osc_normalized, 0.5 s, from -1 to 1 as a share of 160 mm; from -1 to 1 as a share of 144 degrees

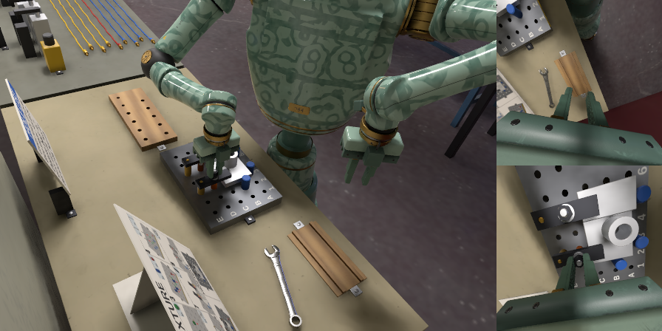R 344 -168 953, -1 -2 -100, -76 65 -1, 16. L 389 176 1111, 0 1 -100, -22 97 1, 27. Base. Camera 1028 64 1681, -71 -15 -69, -30 95 10

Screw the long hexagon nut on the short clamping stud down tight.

[-0.001, 0.005, -0.001, 0.004, -0.002, -0.440, 0.86, 0.000, 0.000, 0.000, 0.000, 0.000, 0.000, 0.51, 0.000, 0.000, 0.000]
